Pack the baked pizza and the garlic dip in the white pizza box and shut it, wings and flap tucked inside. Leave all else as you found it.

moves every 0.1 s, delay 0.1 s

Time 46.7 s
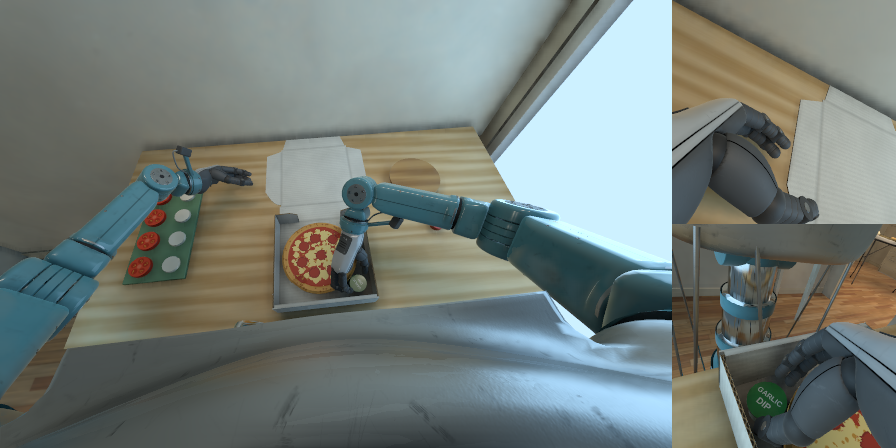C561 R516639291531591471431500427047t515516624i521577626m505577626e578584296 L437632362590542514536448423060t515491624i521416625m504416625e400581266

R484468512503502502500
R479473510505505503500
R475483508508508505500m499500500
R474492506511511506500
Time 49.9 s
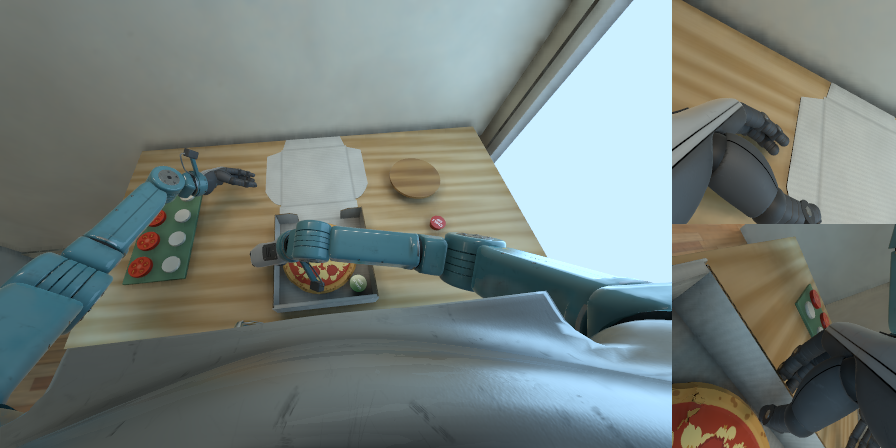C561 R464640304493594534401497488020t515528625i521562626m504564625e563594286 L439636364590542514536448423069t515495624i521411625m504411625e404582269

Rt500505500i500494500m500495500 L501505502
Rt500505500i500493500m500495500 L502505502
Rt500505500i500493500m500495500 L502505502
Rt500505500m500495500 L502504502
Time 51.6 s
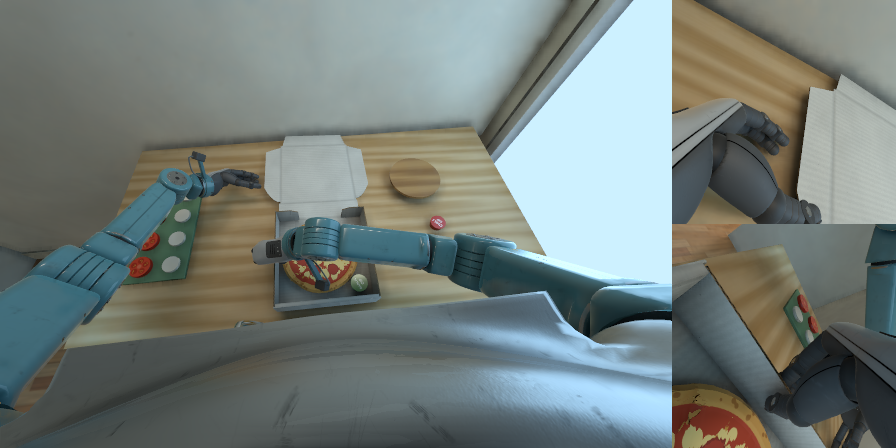C561 R466635304486593533401489488000t515538624i520551626m505552625e567594286 L441640366590542514536448423069t515495624i521411625m504411625e409583272

R503490501 L509500501500501500500
R502496500500500502500 L514500502
L519500502
R500500500 L520500502
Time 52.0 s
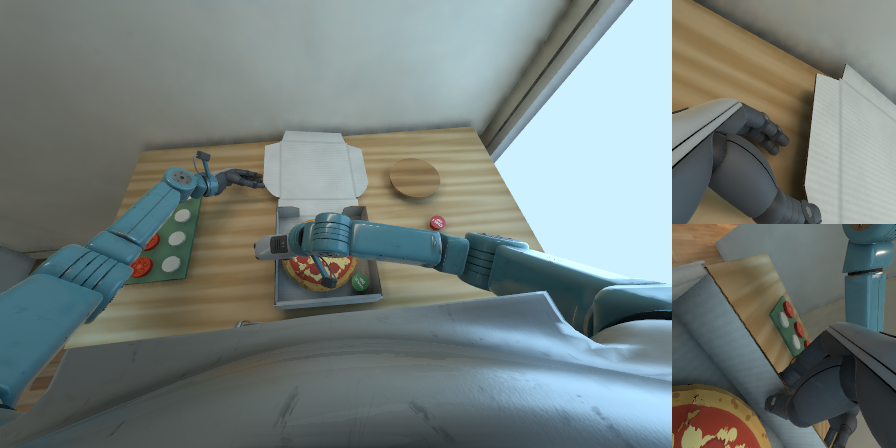C561 R467630304479592532402482488000t515538624i520551626m505552625e571594286 L444640366590542513536448422069t515495624i521411625m504411625e410583273

L517500502
R499502500500499499500 L513498502
R498505500500499497500 L508488501
R496508500501500495500 L505476500
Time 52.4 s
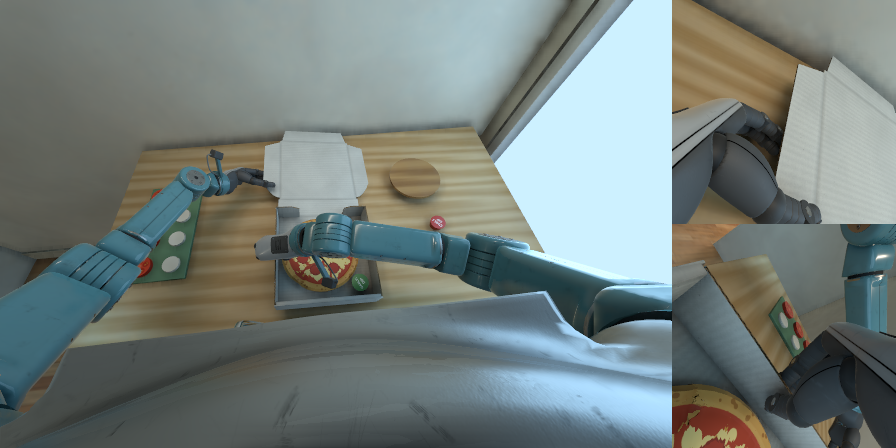C561 R467631304479592532402482488000t515538624i520551626m505552625e571594286 L452640367590542513536448422069t515495624i521411625m504411625e412584273

R495512499501500494500 L503463495
R495514498501500493500 L502455489500501500500e468485488
R496513499501500493500 L500452481500503500500e467482486
R497511500500500495500 L501454475500505499500i500501500e469483484
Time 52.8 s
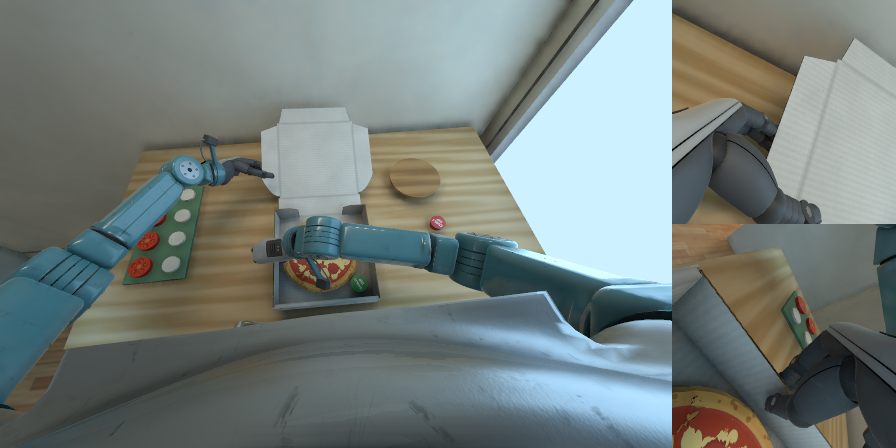C561 R465635304487593533401490487000t515538624i520551626m505552624e566594286 L453626365590543513536448422069t515495624i521410625m504411625e402580270

R498509499500500497500 L502458468500507499500
R499506499500500498500 L502464462500510500500
L502469457500511500500i501502500
R500501500500500499500 L503475454500511499500
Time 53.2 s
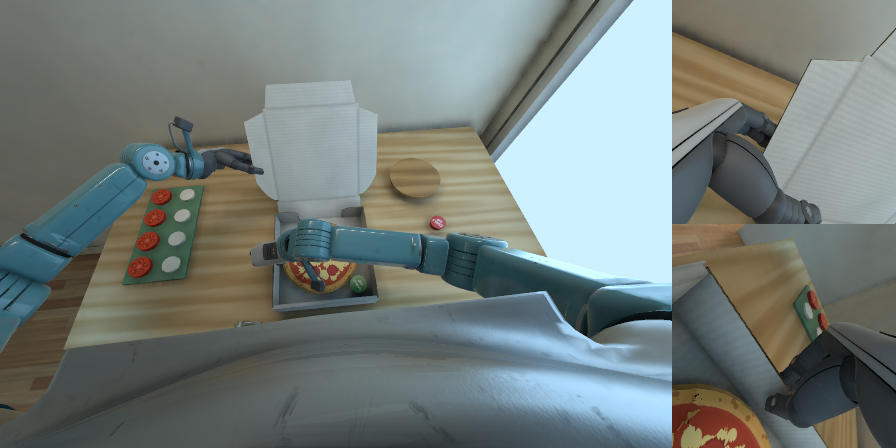C561 R464639304492594534401496488000t515538624i520551626m505552624e563594286 L453608352590543504529448419070t515495624i521410625m504410625e390573261

R500501500 L503481451500511499500m500502500
L502487451500511499500m500503500
L502493456500509499500i499499500
L502497467499507500500m500504500
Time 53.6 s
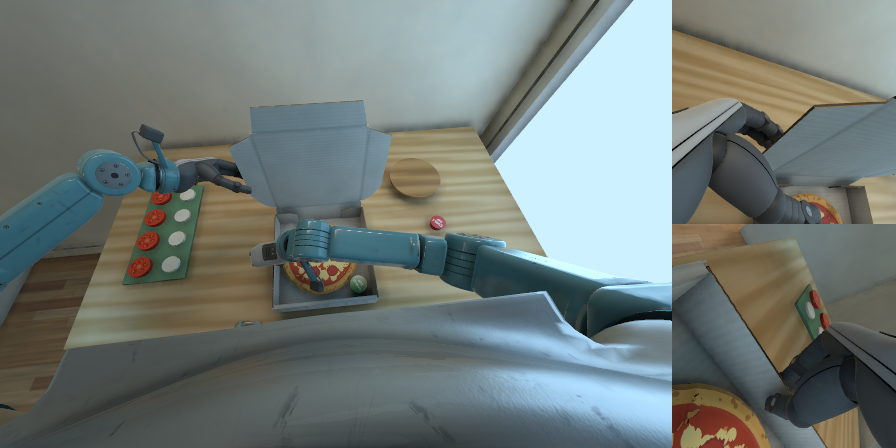C561 R464639304493594533401497488000t515538624i520551626m505552625e563594286 L455599331590543491516448416070t515495624i522412625m504409625e380566250

Rt503516495 L501499491499503500500
L500501516500498500500
L499504533500494500500
L498507541500492500500
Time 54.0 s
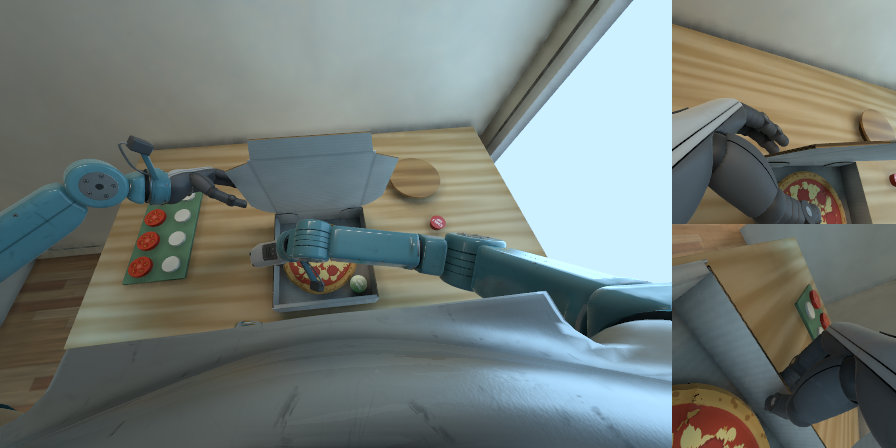C561 R464639304493594533401497488000t515538624i520551626m505552625e563594286 L455599326590542487513448415069t515495624i521411625m504412625e379565247

L498511543500491500500
L498515543500491500500
L499520541500491500500
L499522537500491500500e519510521
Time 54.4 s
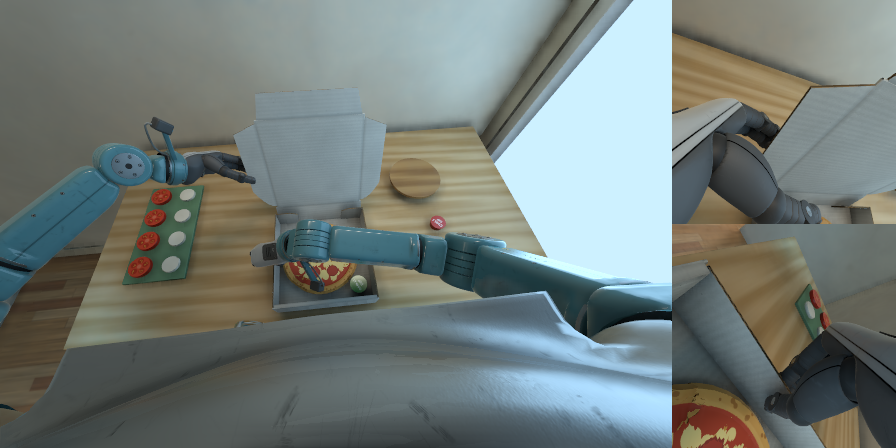C561 R464639304493594534401497488000t515538624i520551626m505552625e563594286 L454603344591542498522448418068t515495624i521411625m504412625e386571257

L499520529500492500500m500500501
L499516521500494501500
L499510511m500499500
hold
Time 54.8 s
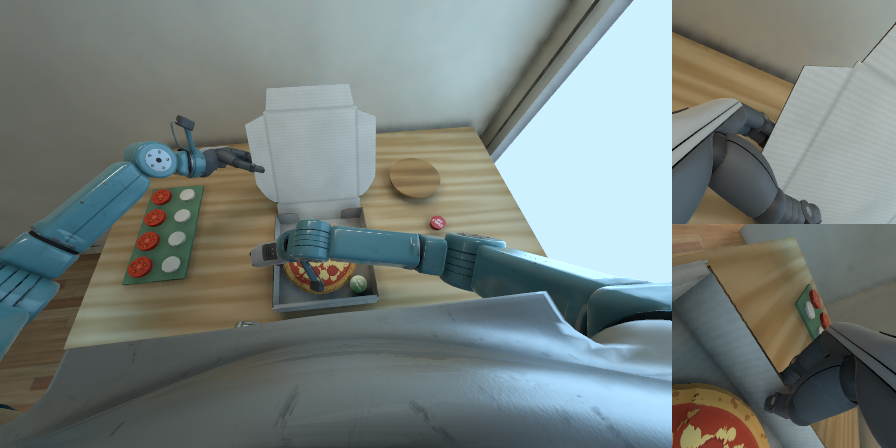C561 R464639304493594534401497488000t515538624i520551626m505552625e563594286 L454611357591542507530447420069t515495624i521411625m504412626e393575265

Li501501500
hold
Rt502512496i500490496m500498499
R500499500t501504499i500497499m500499500
R500498500t500499500i500501500m500501500
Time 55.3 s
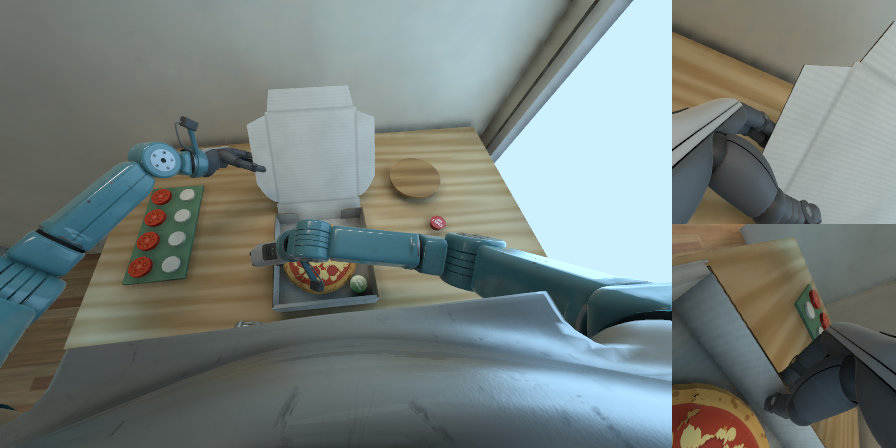C561 R464639304493594533401497488000t515538624i520551626m505552625e563594286 L453612358590543508531448421069t515495624i522411625m504411625e394575265

R500497500t500499500m500501500 Li500500501
R500494500t500498500i500502500m500502500
R500484500t500498500i499502500m500503500
R501473501500501500500t500495500i499507500m500506500 Li499501500
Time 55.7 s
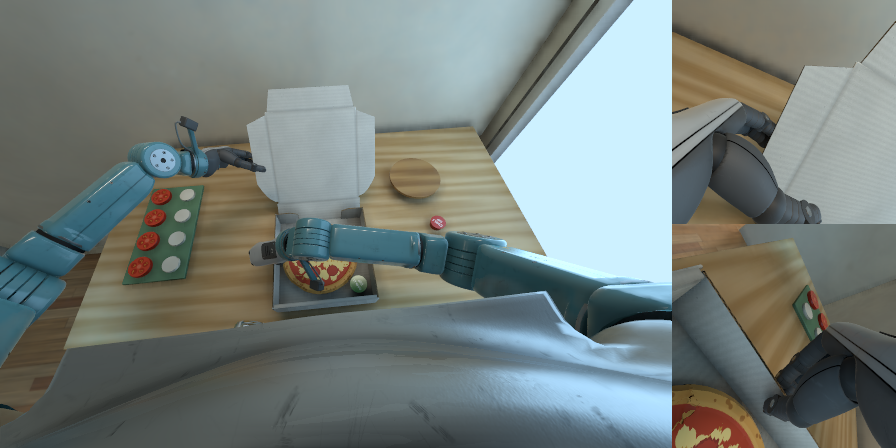C561 R464637304493594534401497488003t515536625i520553626m505554625e563594287 L453612358590542508531448421069t515495624i522411626m504411625e394575265

R503465509500504501500t500490499i500513499m500511500
R505463518499509503500t500486499i501516499m500515500
R508468526498514504500t500483500i502518500m500518501
R510475532499517505500t500482500i501518500m500517500
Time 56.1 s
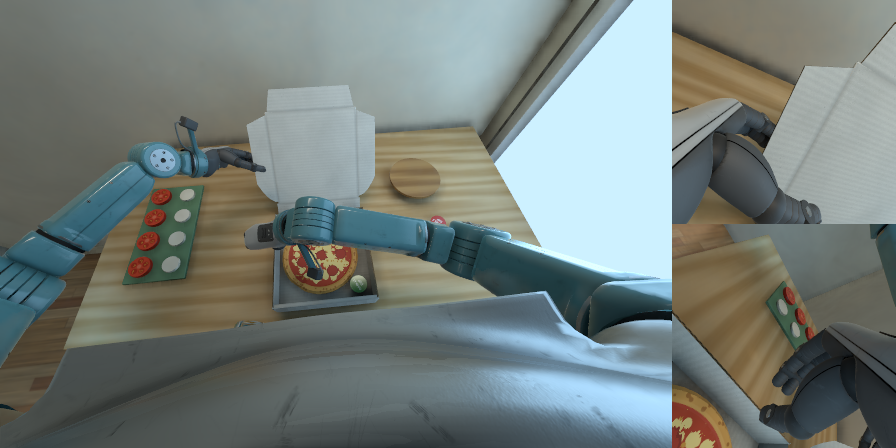C561 R466622309493594533400494497028t515524624i520567625m504568625e563591290 L453612358590542508531448421069t515495624i521411626m504411625e394575265

R511479535499518505500t500482500i501518500m500518500
R511480536498518505500t500489500m500512500
R510480536499518505500t500495500 Li500501499
R510480536499518505500e500494506
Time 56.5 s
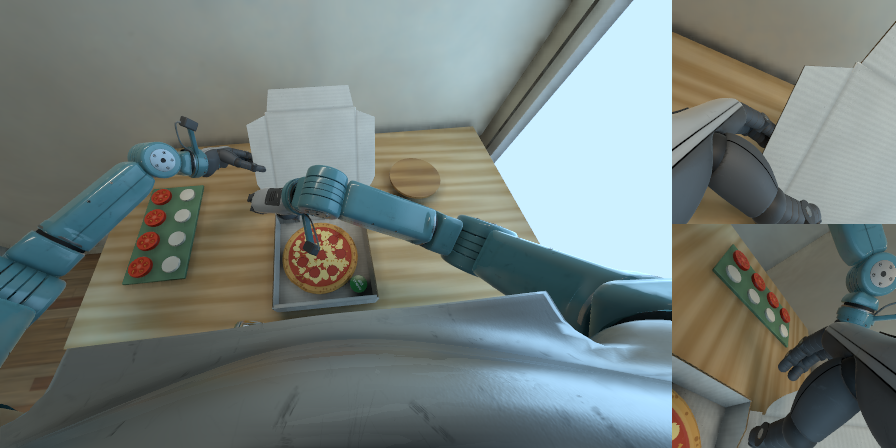C561 R470613324495594532404486523066t515506624i521587625m504587625e565590291 L453612358590542508531448421069t515495624i521411626m504411625e394575265

R511479536499518505500
R511479536499518505500
R510479535499518505500 Li501500500
R510479535499518506500
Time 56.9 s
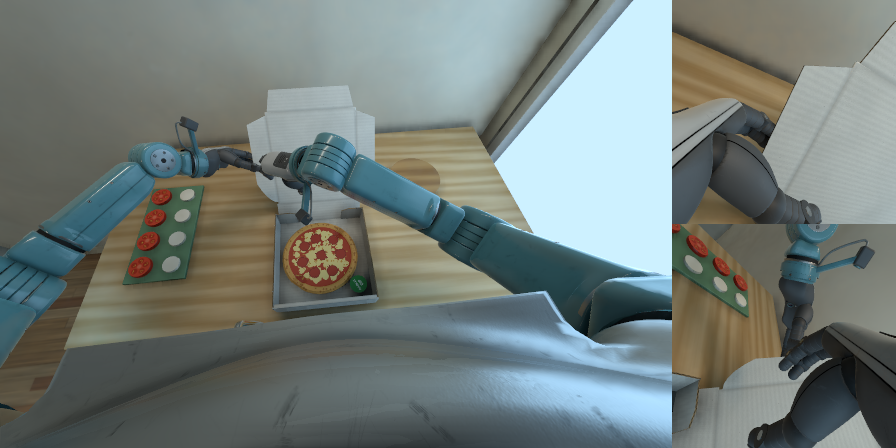C561 R475604340496595532415480548068t515506624i521588625m504588625e564588294 L453612358590543508531448421068t515495624i521412625m504411625e394575265

R510479535499518506500 Li501499501
R511480536499518505500
R511480535499518505500
R511479535499518505500 Li499501500
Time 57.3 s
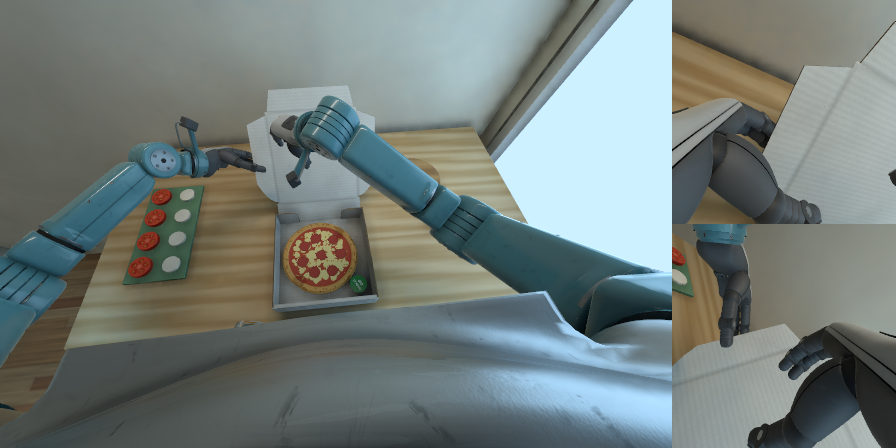C561 R479596355497595530433475570068t515506624i521588625m504588625e560585297 L453612358590543508531448421069t515495624i522410626m504411625e394575265

R510479535499517505500
R510479536499517505500
R511479535499518505500
R511479535499518505500e487480513
